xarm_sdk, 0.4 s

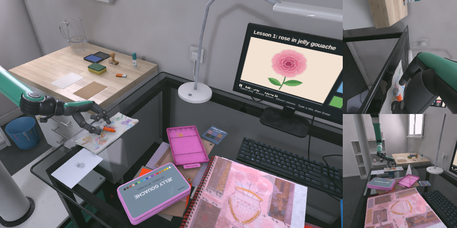R 233 -323 761, 13 -77 -63, 99 7 11, 26, tips 21 26 153, 22 91 155, 9 54 93. Camera -232 -931 1411, 67 39 -63, 52 -85 2
arm.set_servo_cartesian([232.7, -323.5, 760.7, 170.0, 50.5, 86.4])
arm.set_gripper_position(188)
arm.move_thumb(21.1, 25.8, 152.7)
arm.move_index(21.9, 90.9, 154.8)
arm.move_middle(8.7, 54.2, 92.9)

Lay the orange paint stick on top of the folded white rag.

arm.set_servo_cartesian([232.6, -316.7, 785.8, 170.0, 50.0, 86.4])
arm.set_gripper_position(190)
arm.move_thumb(21.3, 25.7, 152.8)
arm.move_index(21.9, 90.7, 154.8)
arm.move_middle(8.7, 54.3, 93.3)
